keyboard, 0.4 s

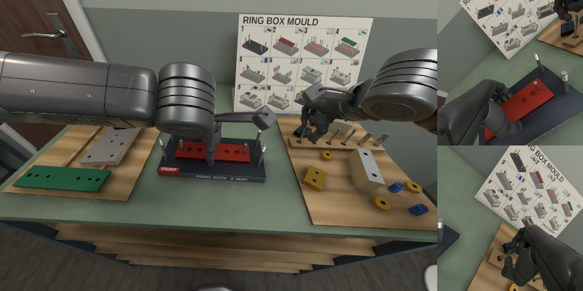R 243 278 321, 1 100 9, 6 -9 99, 10, tips 17 29 106, 18 65 107, 6 43 75, -10 40 66, -21 39 60. L -9 299 267, 1 100 -1, -10 -1 -99, 52, tips 16 -13 125, 21 -80 125, 4 -79 125, -12 -79 122, -27 -76 110. Base. Head -4 30. Camera 336, 2 73 69, 100 -2 0

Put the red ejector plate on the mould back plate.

R> f6 L> z17 thumb -1 10 0 index 0 -10 0 middle 0 -10 0 ring 0 -10 0 little 0 -13 -1
